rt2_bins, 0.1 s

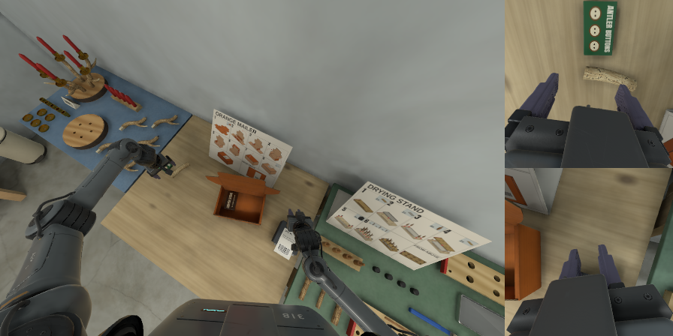R 314 -186 119, 54 -1 -84, -1 -100 0, 30. L 502 478 89, 7 10 -99, 77 -63 0, 90. Base. Camera 216 3 919, 36 2 -93, 6 -100 0

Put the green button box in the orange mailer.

0 128 128 128 128 128 128 174 136 136 126 128 128 135 10 128 128 128
